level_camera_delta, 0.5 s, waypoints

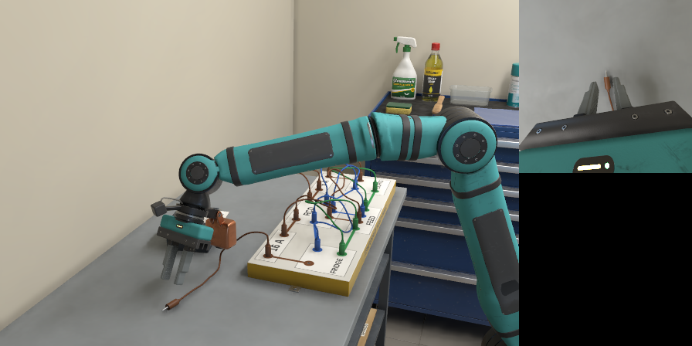R -190 632 1055, -28 88 -40, -83 0 56, 27. Base. Camera 703, 0 35 94, 100 1 0

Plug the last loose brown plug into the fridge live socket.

R501554500500500500500 B500500500
